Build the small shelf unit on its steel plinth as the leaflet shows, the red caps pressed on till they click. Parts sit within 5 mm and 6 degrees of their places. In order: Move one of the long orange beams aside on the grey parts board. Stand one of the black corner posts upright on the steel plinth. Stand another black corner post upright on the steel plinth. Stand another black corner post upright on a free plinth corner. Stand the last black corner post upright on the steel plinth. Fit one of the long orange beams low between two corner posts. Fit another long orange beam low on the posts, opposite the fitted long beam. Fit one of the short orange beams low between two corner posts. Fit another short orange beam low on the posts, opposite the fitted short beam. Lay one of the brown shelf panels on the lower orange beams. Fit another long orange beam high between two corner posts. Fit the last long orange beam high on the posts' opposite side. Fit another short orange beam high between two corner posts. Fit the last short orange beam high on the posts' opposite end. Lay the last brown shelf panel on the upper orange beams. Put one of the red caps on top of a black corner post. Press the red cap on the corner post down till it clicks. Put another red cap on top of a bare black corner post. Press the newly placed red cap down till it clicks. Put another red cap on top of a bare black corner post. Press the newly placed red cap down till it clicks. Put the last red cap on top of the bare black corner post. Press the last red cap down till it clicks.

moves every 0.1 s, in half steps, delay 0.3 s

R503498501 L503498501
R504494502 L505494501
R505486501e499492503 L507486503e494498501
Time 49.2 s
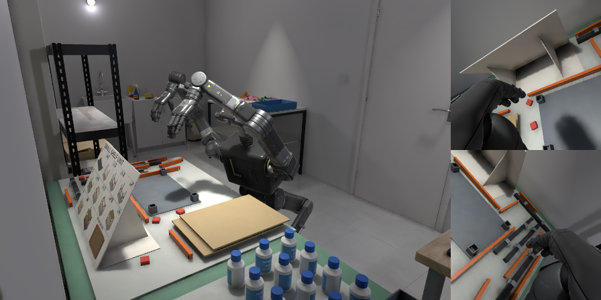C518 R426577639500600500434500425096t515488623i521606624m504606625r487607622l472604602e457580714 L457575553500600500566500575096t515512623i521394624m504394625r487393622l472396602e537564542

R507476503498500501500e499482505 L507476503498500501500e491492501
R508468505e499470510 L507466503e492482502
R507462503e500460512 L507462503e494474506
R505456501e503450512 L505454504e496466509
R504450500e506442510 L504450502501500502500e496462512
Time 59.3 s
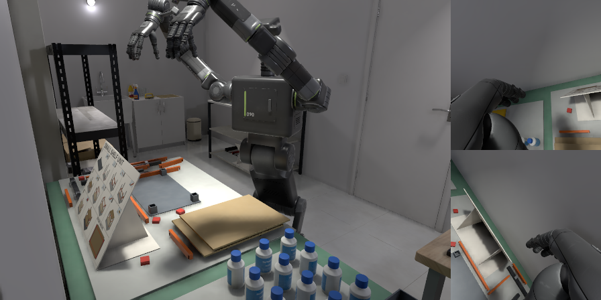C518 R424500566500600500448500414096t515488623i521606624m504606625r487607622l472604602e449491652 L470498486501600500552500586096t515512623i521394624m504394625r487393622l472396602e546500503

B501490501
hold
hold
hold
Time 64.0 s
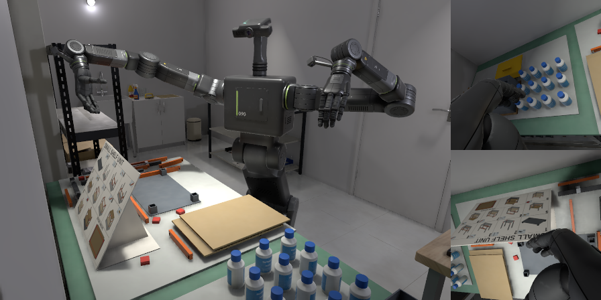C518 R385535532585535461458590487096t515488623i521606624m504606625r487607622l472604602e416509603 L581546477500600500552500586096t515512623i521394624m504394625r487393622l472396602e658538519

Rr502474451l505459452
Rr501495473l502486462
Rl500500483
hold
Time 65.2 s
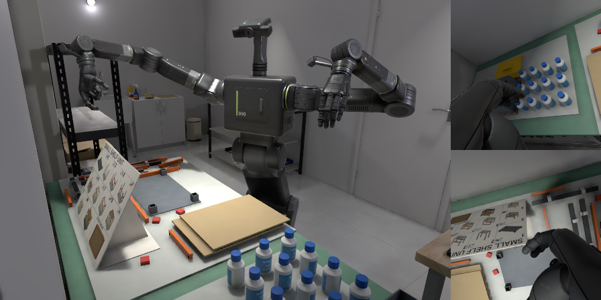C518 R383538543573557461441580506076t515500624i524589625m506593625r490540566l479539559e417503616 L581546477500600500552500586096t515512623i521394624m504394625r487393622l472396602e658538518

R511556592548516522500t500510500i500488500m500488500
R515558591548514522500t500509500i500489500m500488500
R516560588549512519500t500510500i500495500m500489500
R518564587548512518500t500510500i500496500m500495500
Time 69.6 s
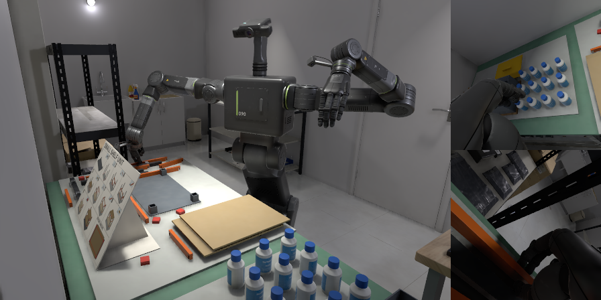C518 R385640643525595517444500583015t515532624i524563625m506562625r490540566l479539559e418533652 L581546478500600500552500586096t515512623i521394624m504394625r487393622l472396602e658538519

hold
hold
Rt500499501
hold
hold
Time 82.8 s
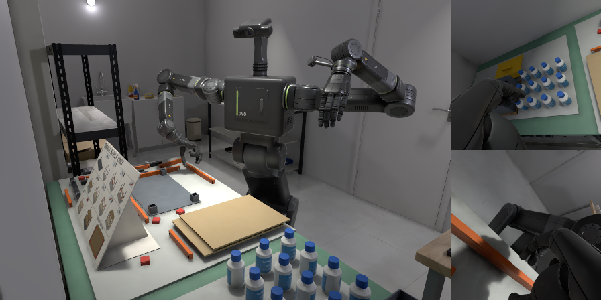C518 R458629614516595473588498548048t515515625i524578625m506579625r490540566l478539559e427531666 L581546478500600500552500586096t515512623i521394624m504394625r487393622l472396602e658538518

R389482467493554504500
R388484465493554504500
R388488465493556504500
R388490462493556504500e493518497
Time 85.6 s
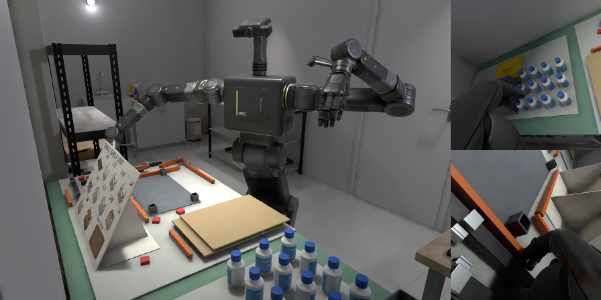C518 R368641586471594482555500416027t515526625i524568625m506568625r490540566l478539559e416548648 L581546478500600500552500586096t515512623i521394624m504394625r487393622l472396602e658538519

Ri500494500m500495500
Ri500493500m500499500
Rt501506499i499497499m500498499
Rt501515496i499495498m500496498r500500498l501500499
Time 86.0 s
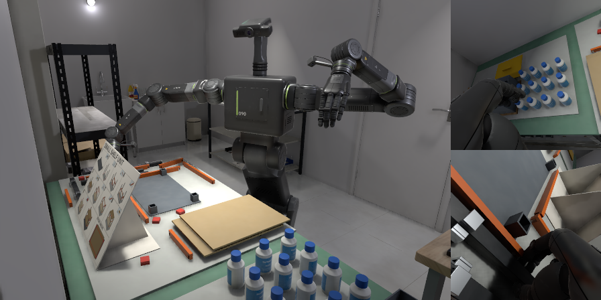C518 R368641586471594482555500416018t515530625i524563626m506563626r490540566l478539559e416548648 L581546478500600500552500586096t515512623i521394624m504394625r487393622l472396602e658538519

Rt502522493i498492496m500492496r500500497l501500497
Rt502522492i498490496m499490495
Rt502521493i498489497r500500497l501500497
Ri499489497m499490496r500500497
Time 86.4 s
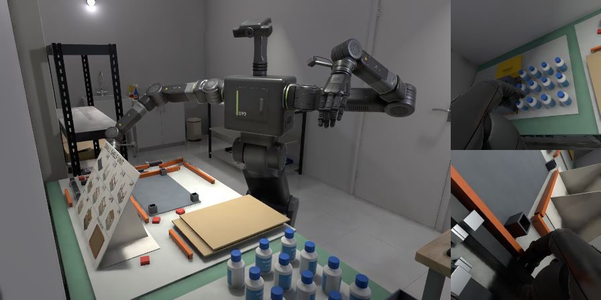C518 R368641586471594482555500416016t515531625i524562626m506562625r490540565l479539559e416548648 L581546478500600500552500586096t515512623i521394624m504394625r487393622l472396602e658538519

Rl500500498
Ri499494498l501498500
hold
hold
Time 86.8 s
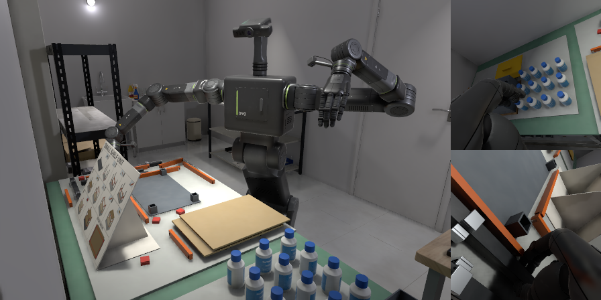C518 R368641586471594482555500416015t515532624i523561626m506562625r490540561l479539555e416548648 L581546478500600500552500586096t515512623i521394624m504394625r487393622l472396602e658538519

R499502498i499493498
hold
Ri500495499l501500500
hold
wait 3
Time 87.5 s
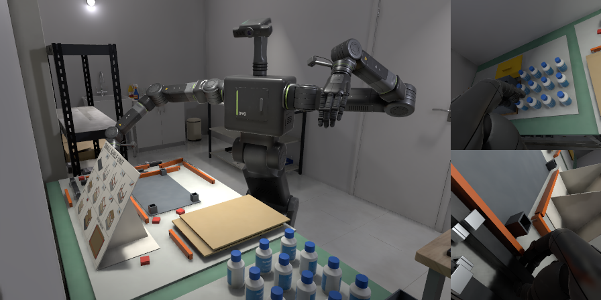C518 R368641586471594482555500416015t515532624i523562626m506562625r490540561l480537555e416548648 L581546478500600500552500586096t515512623i521394624m504394625r487393622l472396602e658538519

R499494498
R499486498
R501468497
R501454497l500499500
R502444499
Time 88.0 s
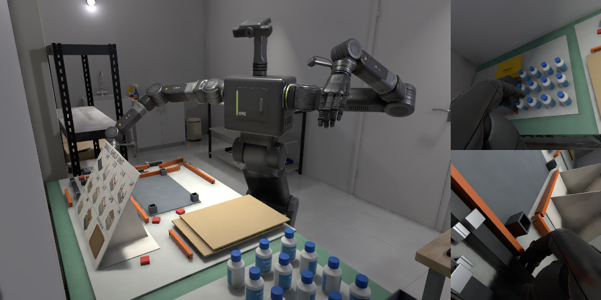C518 R368641587471594482555501416015t515532624i524563626m506562625r490540561l480537555e416548648 L581546478500600500552500586096t515512623i521394624m504394625r487393622l472396602e658538519

R502446499
R499462498
Ri499495499
R501496497t501519493
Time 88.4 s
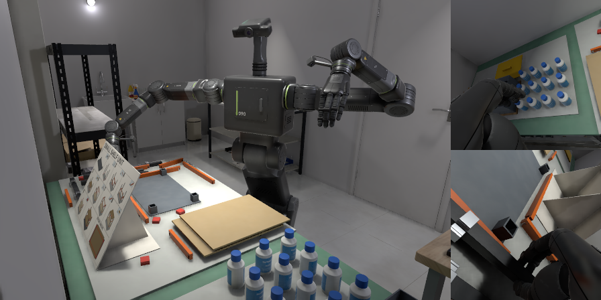C518 R368632586471594482555501416015t515533624i524563626m506562625r490540561l479537555e417545652 L581546478500600500552500586096t515512623i521394624m504394625r487393622l472396602e658538519

hold
hold
R505492497492504491500
R513484494485506479500
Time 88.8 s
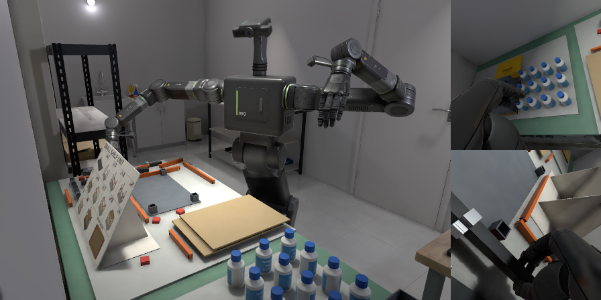C518 R368629586471594482555501416015t516533624i524564627m506562625r490540561l479536555e418543653 L581546478500600500552500586096t515512623i521394624m504394625r487393622l472396602e658538519

R529478490477510470500
R550474482473514463500
R568470473472516461500
R582468465471516459500
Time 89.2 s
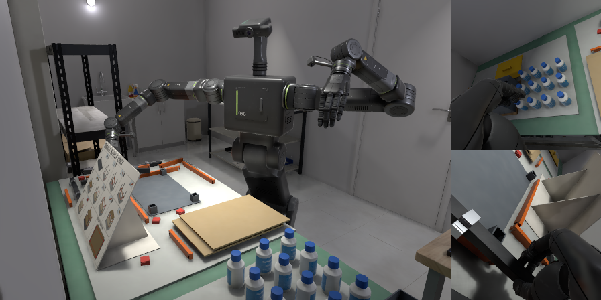C518 R370627586479595476552490415015t516533624i524564627m506562626r490540561l479536555e418544653 L581546478500600500552500586096t515512623i521394624m504394625r487393622l472396602e658538519

R587466462471518456500
R588464461471518456500
R585464456473518455500
R583464448475518454500
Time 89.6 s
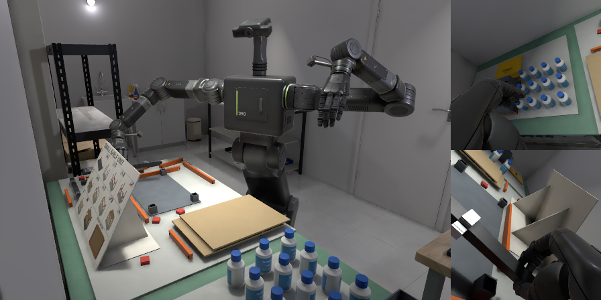C518 R382622580498592460538464415015t516533624i524564627m506562626r490540561l479536555e419542656 L581546478500600500552500586096t515512623i521394624m504394625r487393622l472396602e658538519

R579464441477518453500
R578462432477518453500
R573462423478518452500
R566464416483518452500
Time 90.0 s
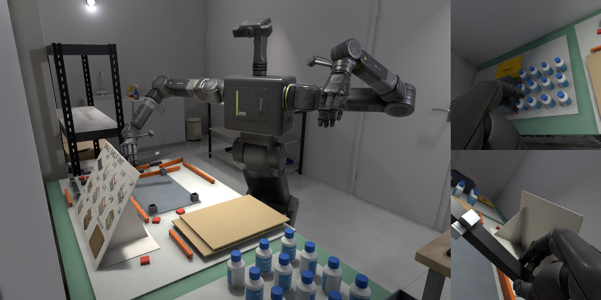C518 R403614570521578441509438422015t516533624i524564627m506562626r490540561l479536555e421539659 L581546478500600500552500586096t515512623i521394624m504394625r487393622l472396602e658538519

R559464411485518451500
R553464405486518450500
R546468402488516449500
R540470399492516449500e476538440
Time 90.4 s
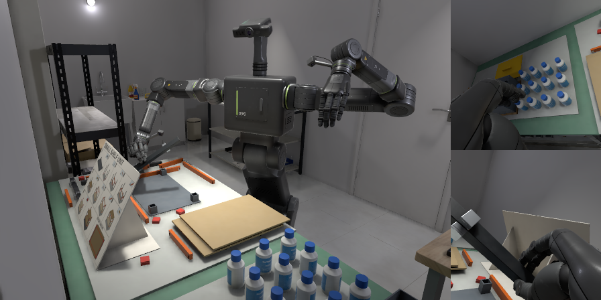C518 R418606554536559428477431432015t515533624i524564627m506562626r490540561l479536555e420542657 L581546478500600500552500586096t515512623i521394624m504394625r487393622l472396602e658538519

R532476402497516448500e477534435
R526480403500514449500
R519496419504514449500
R513504429509514448500
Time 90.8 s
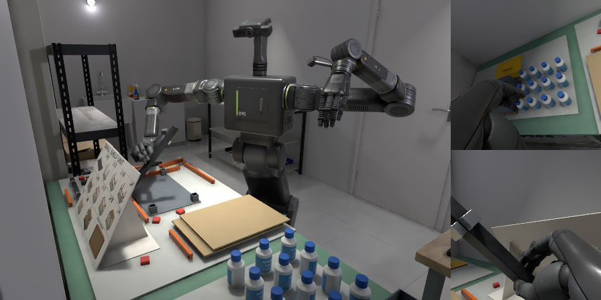C518 R427599534545539420446440441015t515533624i524564627m506563626r490540561l479536555e416549648 L581546478500600500552500586096t515512623i521394624m504394625r487393622l472396602e658538519

R507512449511514452500
R503516463512512458500
R501518478513510467500
R500516488511508475500
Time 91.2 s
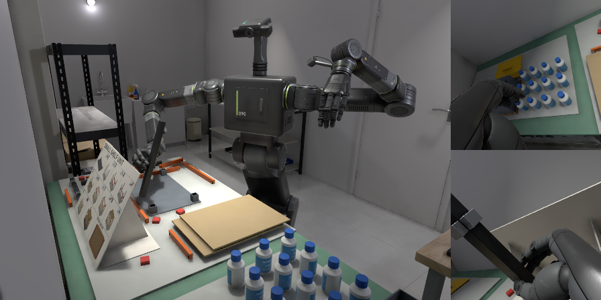C518 R431598517549525416423466445015t515533624i524564627m506563626r490540561l479536555e412556635 L581546477500600500552500586096t515512623i521394624m504394625r487393622l472396602e658538519

R500512496510506482500
R499510498506504487500
R500504500503502493500
R500502500
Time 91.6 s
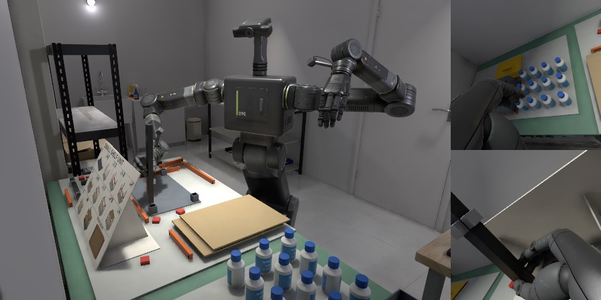C518 R432602513548521415415489449015t515533624i524564627m506563626r490540561l479536555e412559630 L581546477500600500552500586096t515512623i521394624m504394625r487393622l472396602e658538519

hold
hold
hold
R498498501
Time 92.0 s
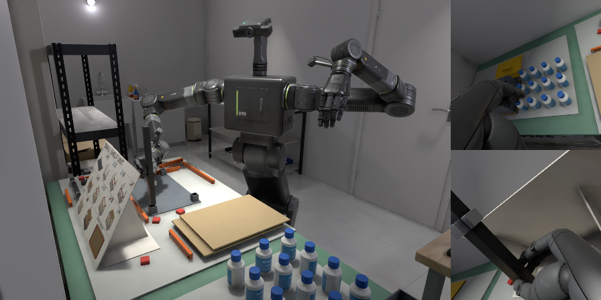C518 R432603513548521415414493450015t515533624i524564627m506563626r490540561l479536555e412559630 L581546477500600500552500586096t515512623i521394624m504394625r487393622l472396602e658538519

hold
R497498502
hold
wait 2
R502504499504502502500
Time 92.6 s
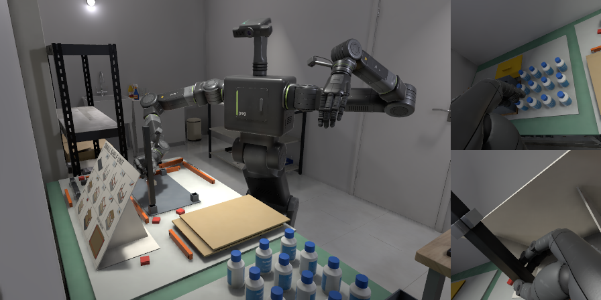C518 R432603513548521415414493450015t515533624i524564627m506563626r490540561l479536555e412559630 L581546477500600500552500586096t515512623i521394624m504394625r487393622l472396602e658538519

R503510498507502503500
R502510496505502501500
R499510498
R498510501
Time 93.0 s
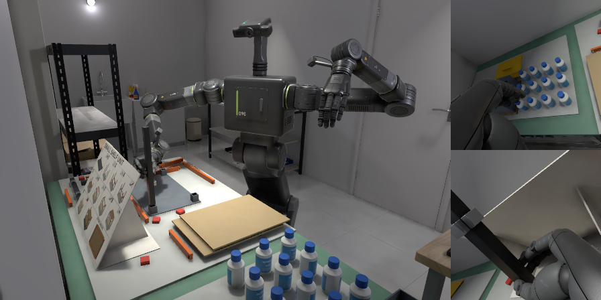C518 R432604513547523415414493450015t515533624i524564627m506563626r490540561l479536555e412559630 L581546477500600500552500586096t515512623i521394624m504394625r487393622l472396602e658538519

R498512501
hold
hold
hold
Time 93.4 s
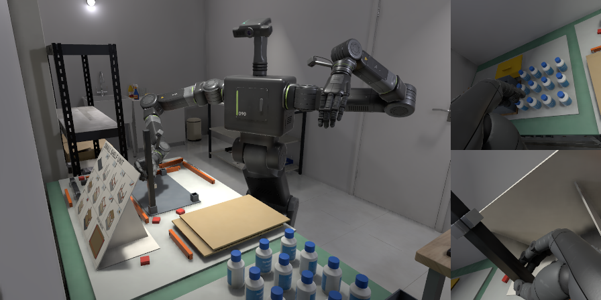C518 R432606513547524415413494451015t515533624i524564627m506563626r490540561l479536555e412559629 L581546477500600500552500586096t515512623i521394624m504394625r487393622l472396602e658538519

R502510499
R500522500
R500530500
R498528501e499506487
R500518500e499504491
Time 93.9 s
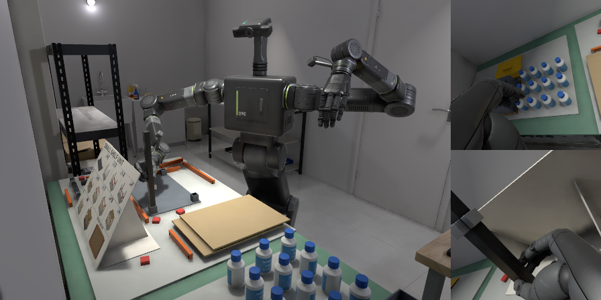C518 R432608513547524415413494451015t515533624i524564627m506563626r490540561l479536555e412560629 L581546477500600500552500586096t515512623i521394624m504394625r487393622l472396602e658538519

hold
hold
hold
hold
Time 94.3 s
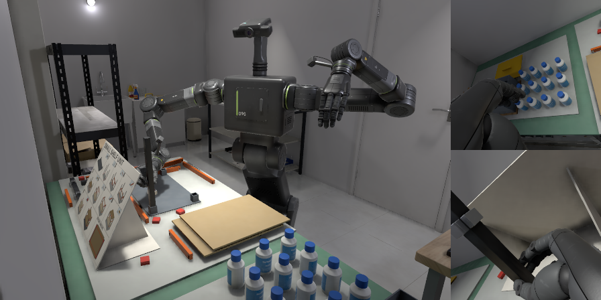C518 R432613513547524415413494451015t516533624i524564627m506563626r490540561l479536555e412562626 L581546477500600500552500586096t515512623i521394624m504394625r487393622l472396602e658538519

Rt500509497i500497499m500494498
R498500504t499500500i499500500m500499500
R490496515t500499500i500501500m500501500
R484492528t500499500i500502500m500502500
R479490536t500499500i500503500m500502500
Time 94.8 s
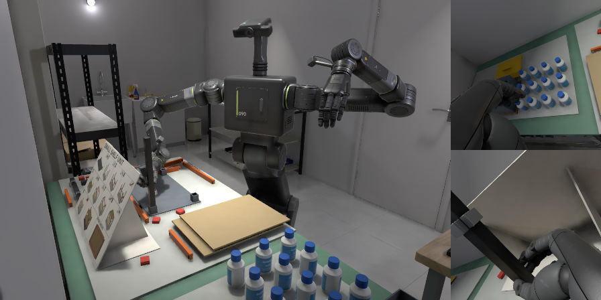C518 R432613513547524415413494451015t516533624i524564627m506563626r490540561l479536555e412563626 L581546477500600500552500586096t515512623i521394624m504394625r487393622l472396602e658538519

R478488537t500498500i500503500m500503500
R478486534507496500500t500492500i500508499m500507499r500500502l500501501
R478486530513490499500t500490500i500508499m500508499l500501502
R477490523524484497500i500505499
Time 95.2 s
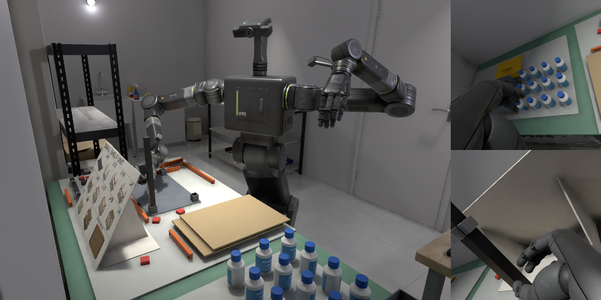C518 R429612518547524415413494451020t516531624i524567627m506565626r490540561l479536555e412560631 L581546477500600500552500586096t515512623i521394624m504394625r487393622l472396602e658538519

R475498520533482497500r500500502
R477500516531486498500i500499500r500500502l500501501
R479504515525490499500r500500502
R481504511522494498500r500500502l500501501
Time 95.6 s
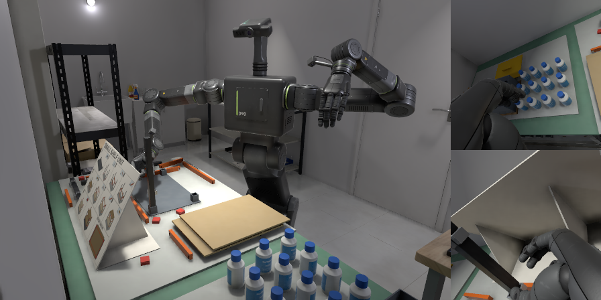C518 R425610524553533422417501444037t515522624i524574626m506573625r490540563l479537557e413554639 L581546477500600500552500586096t515512623i521394624m504394625r487393622l472396602e658538519

R483504510522494498500
R485502509521494499500l500501501e492468491
R484504512519496500500e491458485
R480500514516500500500
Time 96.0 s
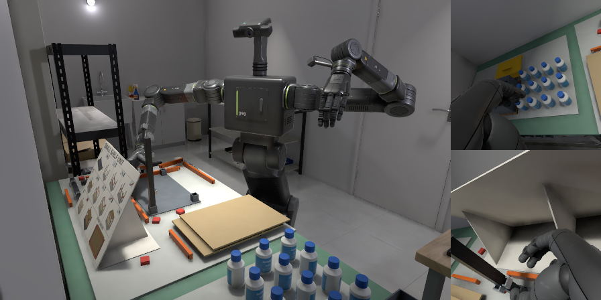C518 R421611528559546433421513440037t515521624i524573626m506574625r490540565l479538558e413550642 L581546478500600500552500586096t515512623i521394624m504394625r487393622l472396602e658538519

R479500515516502500500l500500501e497458490 Le501500502
R478502518516502500500e498464492 Le499506498
R479498515516500500500e501474497
R481500516515500498500e503492505
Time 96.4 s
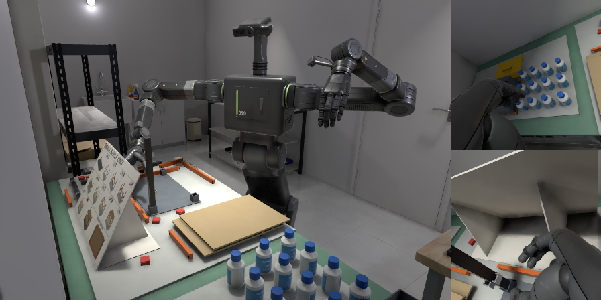C518 R418612531560553440422521440037t515521624i524573626m506574625r490540566l479539559e412543640 L581546477500600500552500586096t515512623i521394624m504394625r487393622l472396602e658537519

R473502521521502499500e504500514
R452506541532508499500e507506524
R434506556544514499500e508508528
R425510566548520499500e506510522
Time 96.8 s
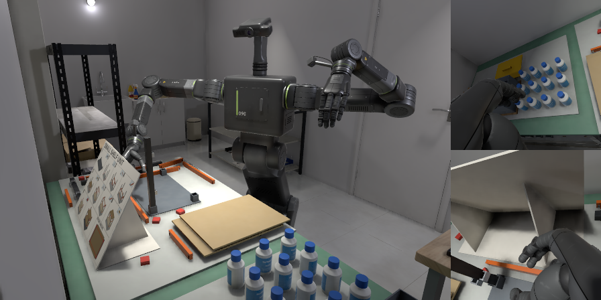C518 R414613534560559446422528444037t515521624i524573626m506574625r490540566l478539560e412538640 L581546477500600500552500586096t515512623i521394624m504394625r487393622l472396602e658538518

R425514569548524499500e504512511 Le502496503
R426516568546526498500e501508502
R430518570546530498500e498506497 Le501496502
R432518569544532499500
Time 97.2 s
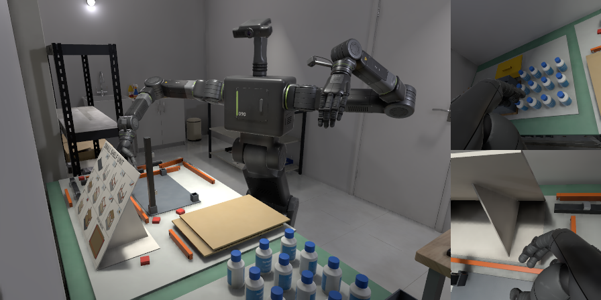C518 R402615545556571458418541460037t515521624i524573626m506574625r490540566l478539560e414539645 L581546478500600500552500586096t515512623i521394624m504394625r487393622l472396602e658539518

R434520572544534499500
R439520569541532499500
R442520570542534500500
R446518570540534501500
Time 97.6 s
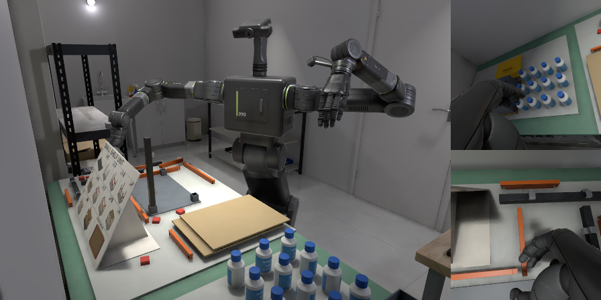C518 R386619562549583472414550497037t515521624i524573626m506574625r490540566l478539560e414541645 L581546478500600500552500586096t515512623i521394624m504394625r487393622l472396602e658538518

R452516568540534501500
R458512565540534501500
R463508562542534503500
R470502558542534503500
